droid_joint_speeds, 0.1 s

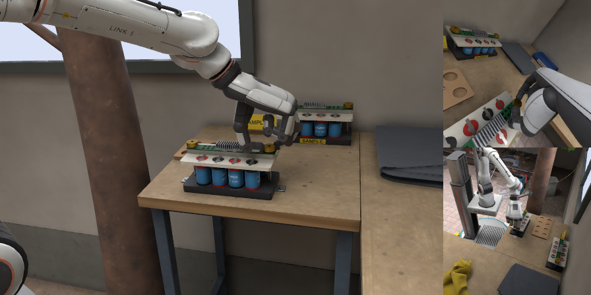R joints 42 -1 113 -46 46 45, 430 -424 91, 2 -4 -100, 21 -98 4, 8, tips 24 45 154, 25 85 156, 9 64 89, -14 61 79, -31 59 72. Torso joints 363. Base. Camera -345 -410 438, 91 11 -39, 9 -99 -7

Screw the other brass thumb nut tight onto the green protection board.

[0.00, 0.00, 0.00, 0.00, 0.00, 0.00, 0.93, -0.037, -0.172, 0.070, -0.030, 0.173, 0.084, 0.000, 0.000, 0.000, 0.000, 0.000, 0.000, 0.000, 0.000, 0.000, 0.000, 0.000, 0.000, 0.00]
